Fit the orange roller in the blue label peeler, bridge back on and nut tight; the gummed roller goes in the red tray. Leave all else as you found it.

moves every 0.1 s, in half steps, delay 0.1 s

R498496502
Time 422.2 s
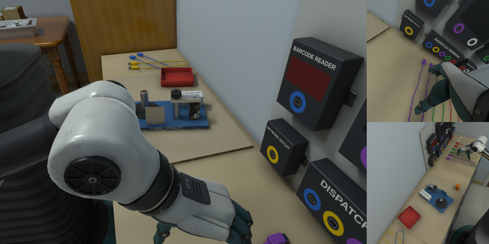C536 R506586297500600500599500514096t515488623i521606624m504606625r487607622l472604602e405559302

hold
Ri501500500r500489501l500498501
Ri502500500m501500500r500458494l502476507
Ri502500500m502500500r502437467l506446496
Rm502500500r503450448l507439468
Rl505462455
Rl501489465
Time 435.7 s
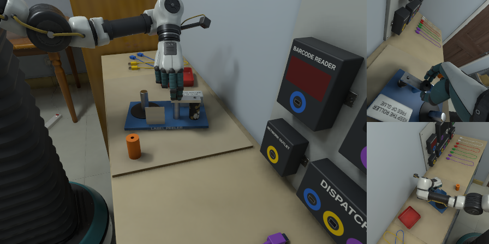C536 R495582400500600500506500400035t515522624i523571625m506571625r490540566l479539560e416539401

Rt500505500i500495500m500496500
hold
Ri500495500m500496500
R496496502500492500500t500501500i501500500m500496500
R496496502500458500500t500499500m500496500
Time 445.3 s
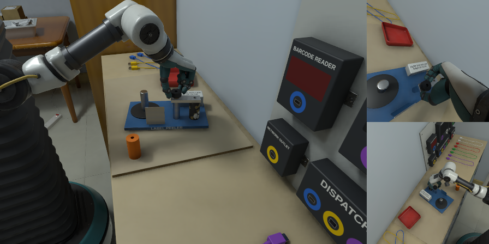C536 R495582400499600500579501561033t515523624i524571625m506571625r490541562l478540555e404559366

R498498502498616500500r500500502l500500503
R498498502498618502500r500500502
R498498502498622502500r500500502
R498496504498626500500
R498496504498626500500r500499501
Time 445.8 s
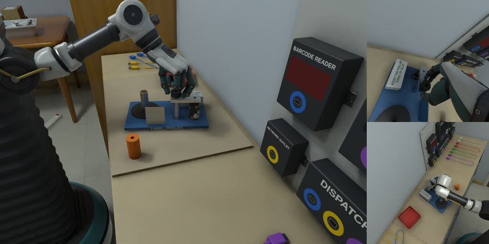C536 R495582400500600501588501453034t515523624i524571625m506571625r490541565l478539559e400557391

R498496504498622502500
R498494502498614502500
R498494500498600502500
R496492500498564500500
R496492500498526500500
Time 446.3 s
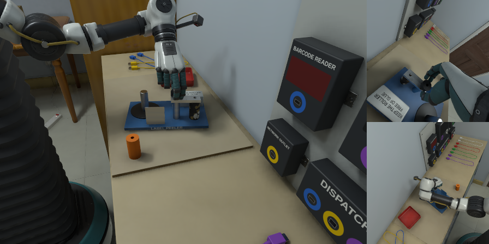C536 R495582401500600500511500401034t515523624i524571625m506571625r490540566l478539559e416539401

hold
hold
hold
R498498502t500504500i500496500m500496500
hold
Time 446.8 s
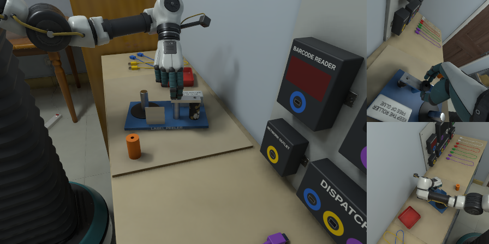C536 R495582400500600500506500400034t515523624i524571625m506571625r490540566l478539559e417538401

R498498502500498500500t500504500i500496500m500496500
R496496502500492500500t500504500i500496500m500496500
R498496502500460500500t499500500i500501500m500501500
R498496502502424500500t500507498i499497499m500497499r500500499
R496498500500396500500t501514496i499493498m500493497r500500497l501500497
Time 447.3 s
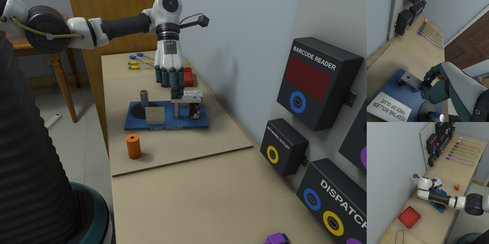C536 R495582401500600500524500403027t515526624i524568625m506568625r490540566l478539559e411545400

R496496500500384500500t501519495i499491498m500490497
R496496498500378500500t500517495m500491497r500500497
R498496498500376498500t500518495i499491498m500490497r500500497l501501498
R498496498500376498500r500500497l501501498
R498496500500380498500t499518495r500500497l500500498
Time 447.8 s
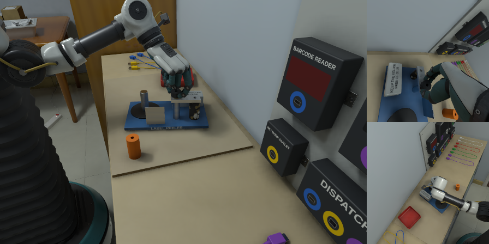C536 R495582401500600500596500471023t517528624i524566625m506566625r490540561l479540556e398560385

R498496500500380500500r500500497l500500498
R498496500500382500500
R498496500502384500500t499518494r500501498l500501498
R498496502502384502500
R498496502502384502500
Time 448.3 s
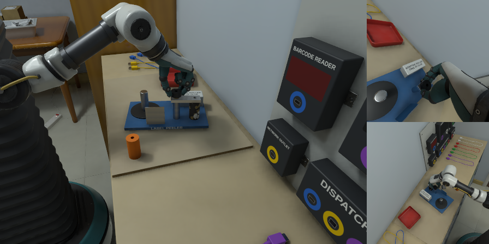C536 R495582400500600499574500567023t516528624i524566625m506566625r491540558l479540552e406557364

R500496502502382502500r499501499l500501499
R500496500502388502500
R498494502502402500500
R498496502502414500500i499493498r500502499
R498496502500422502500
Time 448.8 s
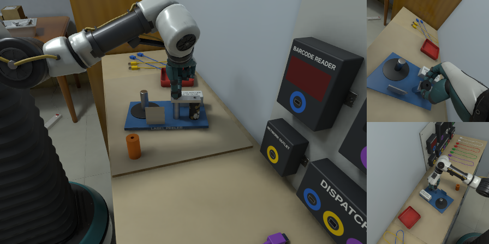C536 R495582400501600500489500599023t516528624i524565625m506566625r490541557l478541551e424541367

R498494502500444502500
R498494502500474502500
hold
hold
Rt498516495i499493498m499492497
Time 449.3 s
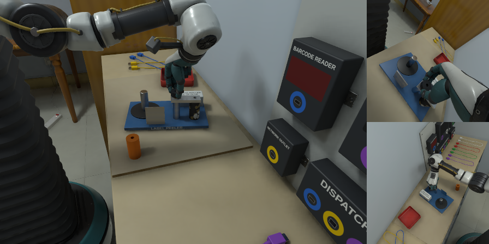C536 R495582400500600500458500591023t517528624i524565625m506566625r490543556l478541551e430532373

R496496504500506500500t499507498i499497499m500496498
R498496504500532500500t500499500i500501500m500501500
R498496502500558500500t500498500i500503500m500503500
R496496502500576500500t500497500i500505500m500505500
R494496499500590500500
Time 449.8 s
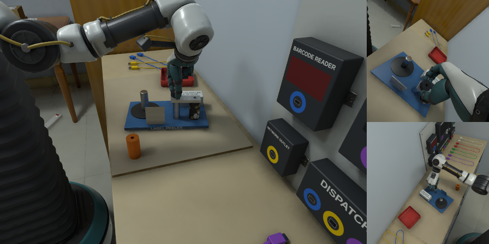C536 R495582400500600500484500599028t516525624i524568625m506568625r490543556l478541551e426539369

R496496502500602500500m500502500
R496496500500612500500
R496496504500616500500t500499500r500498502l500499502
R498498504500616500500t499499500r500497504l500499503
R498498502500616498500r500498506
